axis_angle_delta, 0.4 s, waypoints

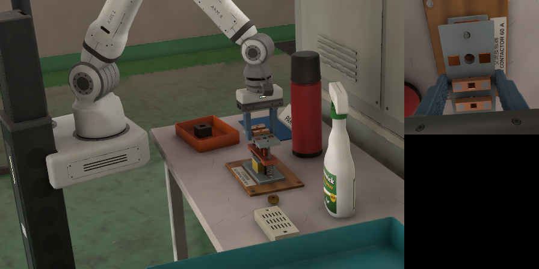R 371 -375 922, -1 0 -100, -98 21 1, 56. Camera -471 -1783 1553, 40 84 -36, 89 -46 -8

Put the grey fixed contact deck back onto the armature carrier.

position: 0.2 0.1 0.0; rotation: -0.71 0.23 0.67 0.1; gripper: 4.6
